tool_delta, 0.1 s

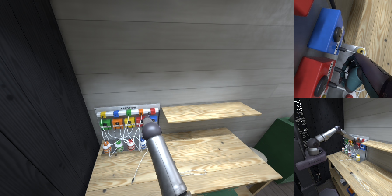R -35 778 771, -61 65 44, 76 64 10, 0, tips 17 37 106, 19 54 108, 7 44 66, -10 41 58, -21 40 52. Base. Camera 1011, 0 47 88, 100 0 0

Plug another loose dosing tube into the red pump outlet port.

R502499501500500500500t504525481i506475479m500500498r500500500l500500499 B500500500
